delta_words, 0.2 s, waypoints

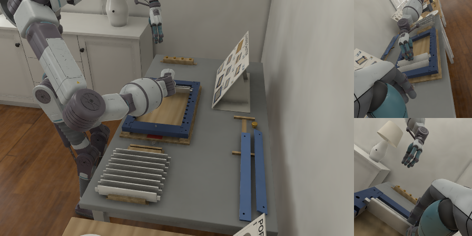R -39 862 1452, 10 85 52, 9 -53 85, 0, tips 22 46 153, 29 67 154, 7 66 154. L -121 744 1805, 1 100 0, -31 0 95, 50, tips 22 -23 153, 29 -93 155, 6 -93 154. Base. Camera 1736, 0 59 81, 100 0 0

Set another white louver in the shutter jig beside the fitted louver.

R right 1 down 12 away 6 tipaway 0t504527489i501483492m500489494 L right 0 open 1t500500500
